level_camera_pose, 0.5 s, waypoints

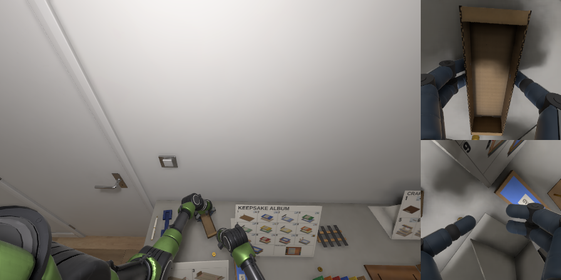R 95 935 231, 22 97 -11, 69 -23 -69, 36, tips 0 -27 130, 12 26 130, -12 26 131. L -32 1016 426, 0 100 0, 94 0 35, 53, tips 0 35 145, 12 -35 147, -12 -35 147. Base. Camera 1043, 0 67 74, 100 0 0
R524734308522597489569477431036t500500500i500500500m500500500 L492754356500600500594500535053t500500500i500500500m500500500 B500500500

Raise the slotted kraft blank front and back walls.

R559733295493598483566492426036 L496755355500600500599500511037t500488498i500512498m500511498
